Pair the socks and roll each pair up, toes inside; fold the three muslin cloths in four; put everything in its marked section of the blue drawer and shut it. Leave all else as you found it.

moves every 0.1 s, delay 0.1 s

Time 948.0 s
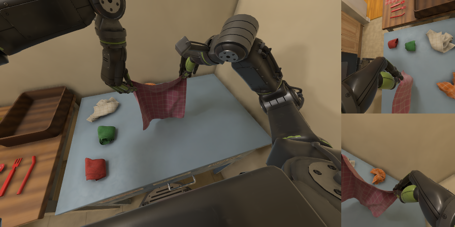C552 R514566346481597515473480594000t515545623i522552626m503547626r488547622l472549609e590570316 L464566332529589536556454569000t508454622i521453624m504445628r488454622l472452609e411522284 E485552

hold
hold
hold
hold
hold
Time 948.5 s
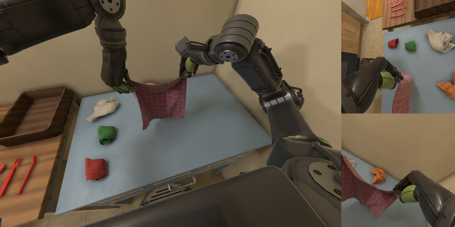C552 R514566346481597515473480594000t515545623i522552626m503547626r488547622l472549609e590570316 L464566332529589536556454569000t508454622i521453624m504445628r488454622l472452609e411522284 E485552

hold
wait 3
R499499501 L499499501500499499500
R499499504 L499500504
R499501508 L499501508501498500500
R500502512 L498502511501497500500
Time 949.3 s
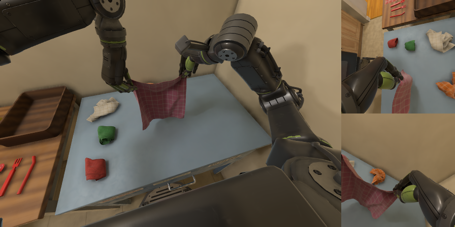C552 R513566348481597515473480594000t515545623i522552626m503547626r488547622l472549609e590571317 L464566334529588536555453569000t508454622i521453624m504445628r488454622l472452609e412522285 E485552

R502505515 L499504514500497500500
R502507516499501499500 L500507515500497500500
R502512516498501499500 L501511514501497500500
R502515514497500499500 L500515512501497500500e507506505
R503518509495500499500 L501518508
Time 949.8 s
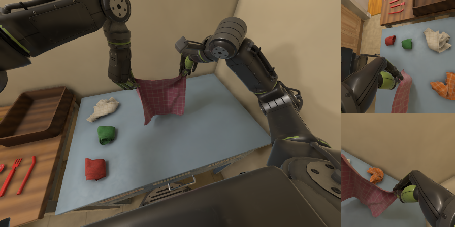C552 R515571356482598513473482595000t515546623i522552626m503547626r488547622l472549609e590572315 L464570342527588538551453572000t508454622i521453624m504445628r488454622l472452609e416525288 E485552

R505520504494500498500 L503520502
R505523497493500498500 L505524495
R506525491492500498500 L505526489501501500500
R506526484492500497500 L505526482501503500500
R506526478491500497500 L506526477500504499500e490509498
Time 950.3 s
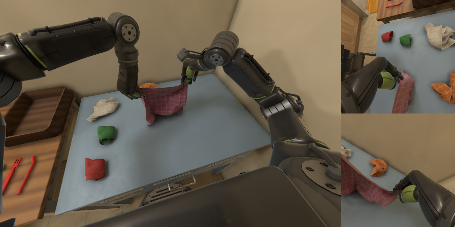C552 R518585355486599499473498596000t515546623i522553626m503547626r488547622l472549609e594577311 L467585340527588539552452571000t508454622i521453624m504445628r488454622l472452609e414532289 E485552

R506526474491500497500 L507526473500503499500
R507525473491500497500 L507525472500502500500
R507524472490500497500 L507524471500502500500
R507524472490500497500 L507524471499502500500
R507523472491500497500 L507523470499502500500
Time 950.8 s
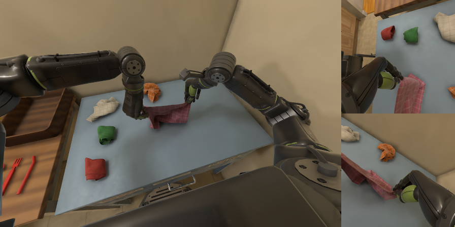C552 R522598342490598483473514595000t515546623i522553626m503547625r488547622l472549609e598581307 L471598327529588538554452569000t508454622i521453624m504445628r488454622l472452609e410536288 E485552

R507523471492500497500 L507523469e497509500
R507522471492500498500 L508522469e500507501
R507521471492500498500 L508522469e501509502
R507520472493500498500 L507520470
R507519474493500498500 L506518473
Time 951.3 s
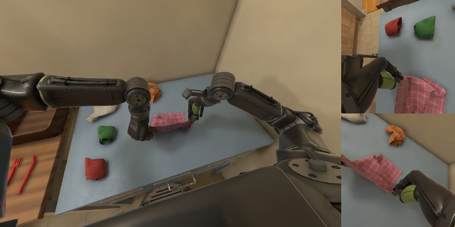C552 R527612324495594467474531592000t515546623i522553626m503547625r488547622l472549609e605584298 L476612309530588537555453569000t508454622i521453624m504445628r488454622l472452609e409542289 E485552

R506516476494500498500 L506516476
R505513479495500498500 L505513479
R503510484496500499500 L504510483
R502508487497500499500 L503508486
R502505490498500499500 L502505490
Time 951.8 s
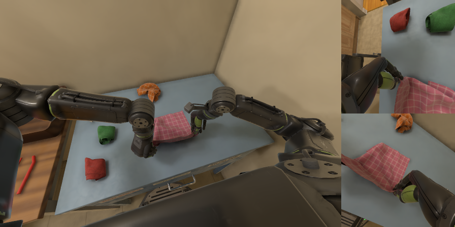C552 R529619315497591459475539589000t515546622i522553626m503547625r488547622l472549609e609585294 L479618300530588537555453569000t508454622i521453624m504445628r488454622l472452609e411546290 E485552

R501503493 L501503493
L500501496
R500499498
hold
hold
R499499499
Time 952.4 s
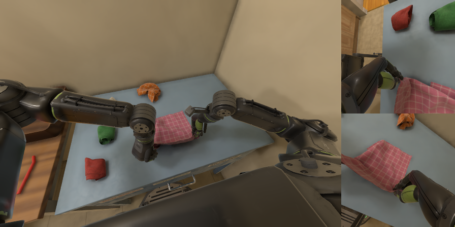C552 R530620313497591458475540588000t515546622i522553626m503547625r488547622l472549609e610585293 L480620298530588537555453569000t508454622i521453624m504445628r488454622l472452609e411547291 E485552

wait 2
R499496501500499500500 L499497500
R499493503 L499493501501501500500
R498488505502498500500 L499488502
R497484508503497501500 L499484503500502500500
R497479511504496501500 L499479506500503500500e499484498
